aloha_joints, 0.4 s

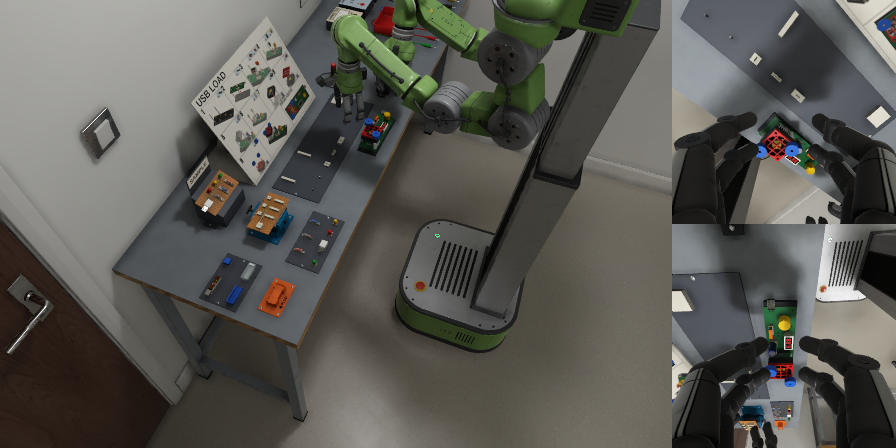R joints -7 -29 55 94 139 151 -44, 390 -72 985, 2 35 -94, -100 3 0, 30, tips 18 -23 147, 18 23 146, -18 23 146, -18 -23 147. L joints -16 -20 79 53 121 147 -96, 468 86 1003, 0 0 -100, 61 -79 0, 55, tips 18 35 146, 18 -35 146, -18 -35 147, -18 35 147. Torso joints 799. Base. Camera 87 1127 1997, 22 -54 -81, -93 -37 -1
[-0.281, -0.345, 1.385, 0.918, 2.103, 2.569, -1.667, 0.43, 0.018, 0.035, 0.146, 0.018, -0.035, 0.146, -0.018, -0.035, 0.147, -0.018, 0.035, 0.147, -0.126, -0.515, 0.962, 1.637, 2.430, 2.639, -0.763, 0.24, 0.018, -0.023, 0.147, 0.018, 0.023, 0.146, -0.018, 0.023, 0.146, -0.018, -0.023, 0.147, 0.799, 0.000, 0.000, 0.000]

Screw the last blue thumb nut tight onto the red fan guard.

done
